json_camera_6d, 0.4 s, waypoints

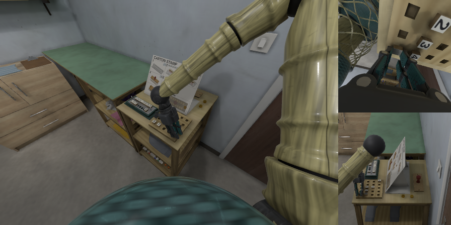R 38 112 612, 34 82 47, 61 -57 55, 21. Head -5 46. Camera 565, 0 -70 -71
{"arm": {"position": [0.038, 0.112, 0.612], "rotation": [-0.719, -0.095, 0.688, 0.606, -0.570, 0.555], "gripper": 0.021}, "head": [-0.083, 0.795]}

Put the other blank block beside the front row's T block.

{"arm": {"position": [0.028, 0.070, 0.583], "rotation": [-0.722, -0.092, 0.686, 0.602, -0.574, 0.556], "gripper": 0.011}, "head": [-0.083, 0.795]}
